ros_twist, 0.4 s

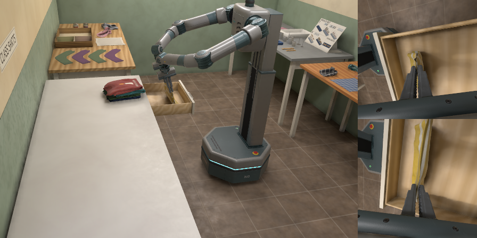R 611 -127 803, -27 3 -96, 96 2 -27, 8. L 609 56 804, -27 -4 -96, 96 1 -27, 5. Base. Camera 1102 2227 1805, -22 -85 -49, -97 23 4

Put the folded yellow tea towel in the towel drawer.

right_twist: {linear: {x: 0.058, y: 0.000, z: -0.055}, angular: {x: 0.02, y: -0.10, z: -0.01}}
right_gripper: {position: 0.007}
left_twist: {linear: {x: 0.058, y: -0.002, z: -0.057}, angular: {x: 0.01, y: -0.11, z: 0.02}}
left_gripper: {position: 0.000}
cmd_vel: {linear: {x: 0.000, y: 0.000}, angular: {z: 0.000}}
